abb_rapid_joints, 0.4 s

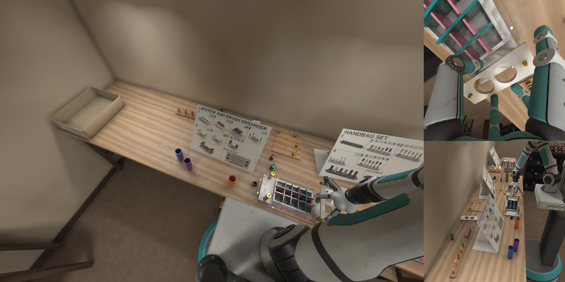R joints 41 27 130 1 23 49, 354 -250 895, 0 1 -100, 0 -100 -1, 73, tips 0 -45 147, 99 -32 140, 26 35 146, -26 36 146, -98 -32 140. Torso joints 742. Base. Camera 8 211 1676, 52 20 -83, 36 -93 0
MoveAbsJ [40.7,27.2,130.3,1.0,22.8,48.6], vmax, fine, tool0;
g_MoveTo 72.6;
Set_thumb [0.0,-45.0,146.7];
Set_index [98.8,-31.8,140.0];
Set_middle [26.1,35.3,145.9];
Set_ring [-25.8,35.6,146.4];
Set_little [-97.8,-31.6,140.1];
Set_torso [742.2];
Set_base [0.0,0.0,0.0];

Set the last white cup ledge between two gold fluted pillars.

MoveAbsJ [40.7,21.4,131.0,0.8,27.8,48.9], vmax, fine, tool0;
g_MoveTo 73.8;
Set_thumb [0.0,-45.5,146.6];
Set_index [111.5,-36.4,130.9];
Set_middle [26.8,36.0,146.9];
Set_ring [-26.5,36.3,146.3];
Set_little [-111.2,-36.3,130.2];
Set_base [-0.1,-0.1,0.0];
